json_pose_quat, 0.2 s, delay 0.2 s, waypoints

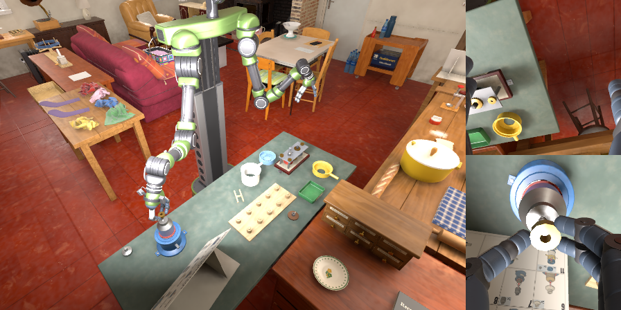R 458 -718 1002, -1 1 -100, -44 90 1, 22, tips 0 -19 145, 12 19 147, -12 20 146. L 385 478 1068, 0 0 -100, 34 94 0, 126, tips 0 75 145, 12 -74 147, -12 -74 147. Base. Camera 1136 -902 1875, -56 51 -66, 69 72 -3
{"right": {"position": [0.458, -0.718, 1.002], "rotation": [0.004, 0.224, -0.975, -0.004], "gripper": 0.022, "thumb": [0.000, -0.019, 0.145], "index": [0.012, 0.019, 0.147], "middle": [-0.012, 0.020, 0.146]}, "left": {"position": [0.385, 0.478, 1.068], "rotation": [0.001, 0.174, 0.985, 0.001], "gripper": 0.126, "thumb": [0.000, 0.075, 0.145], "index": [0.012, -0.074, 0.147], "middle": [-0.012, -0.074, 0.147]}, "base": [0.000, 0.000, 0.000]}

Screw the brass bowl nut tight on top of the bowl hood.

{"right": {"position": [0.459, -0.722, 0.991], "rotation": [0.003, 0.225, -0.974, -0.001], "gripper": 0.007, "thumb": [0.000, -0.015, 0.144], "index": [0.012, 0.015, 0.146], "middle": [-0.012, 0.016, 0.145]}, "left": {"position": [0.385, 0.479, 1.068]}, "base": [0.000, -0.001, 0.000]}
